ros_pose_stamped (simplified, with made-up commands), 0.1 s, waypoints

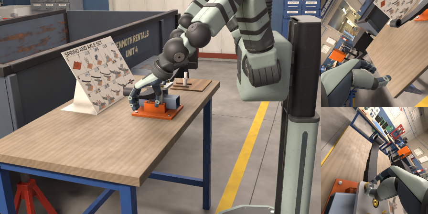R 437 -61 942, 3 2 -100, 76 65 3, 8, tips 14 25 105, 13 52 106, 6 38 53, -9 36 47. L 433 381 998, 0 -1 -100, -97 25 0, 40, tips 37 -22 103, 17 -75 105, 6 -75 107, -11 -74 102. Base. Camera 278 1467 1388, 10 -94 -34, -99 -10 -3
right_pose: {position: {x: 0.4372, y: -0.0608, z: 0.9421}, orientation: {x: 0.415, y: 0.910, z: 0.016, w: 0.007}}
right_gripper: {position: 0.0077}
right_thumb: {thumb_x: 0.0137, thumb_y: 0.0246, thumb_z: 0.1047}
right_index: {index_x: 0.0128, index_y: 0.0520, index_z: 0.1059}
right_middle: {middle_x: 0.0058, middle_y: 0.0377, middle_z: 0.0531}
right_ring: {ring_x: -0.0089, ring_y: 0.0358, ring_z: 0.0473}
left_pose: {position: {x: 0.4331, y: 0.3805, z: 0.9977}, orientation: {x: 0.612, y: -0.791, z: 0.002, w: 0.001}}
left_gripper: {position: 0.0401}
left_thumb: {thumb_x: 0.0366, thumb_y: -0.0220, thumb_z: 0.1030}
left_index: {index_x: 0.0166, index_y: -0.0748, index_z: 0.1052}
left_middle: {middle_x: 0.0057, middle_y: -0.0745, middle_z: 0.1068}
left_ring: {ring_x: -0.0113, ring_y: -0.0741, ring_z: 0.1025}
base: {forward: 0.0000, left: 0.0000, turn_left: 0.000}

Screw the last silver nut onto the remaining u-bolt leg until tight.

right_pose: {position: {x: 0.4372, y: -0.0608, z: 0.9476}, orientation: {x: 0.264, y: 0.964, z: 0.016, w: 0.004}}
right_gripper: {position: 0.0095}
right_thumb: {thumb_x: 0.0138, thumb_y: 0.0233, thumb_z: 0.1047}
right_index: {index_x: 0.0128, index_y: 0.0525, index_z: 0.1056}
right_middle: {middle_x: 0.0058, middle_y: 0.0377, middle_z: 0.0530}
right_ring: {ring_x: -0.0089, ring_y: 0.0351, ring_z: 0.0477}
left_pose: {position: {x: 0.4332, y: 0.3804, z: 0.9978}, orientation: {x: 0.615, y: -0.789, z: 0.003, w: 0.003}}
left_gripper: {position: 0.0405}
left_thumb: {thumb_x: 0.0367, thumb_y: -0.0219, thumb_z: 0.1029}
left_index: {index_x: 0.0162, index_y: -0.0750, index_z: 0.1061}
left_middle: {middle_x: 0.0060, middle_y: -0.0736, middle_z: 0.1066}
left_ring: {ring_x: -0.0112, ring_y: -0.0747, ring_z: 0.1025}
base: {forward: 0.0000, left: -0.0001, turn_left: 0.001}
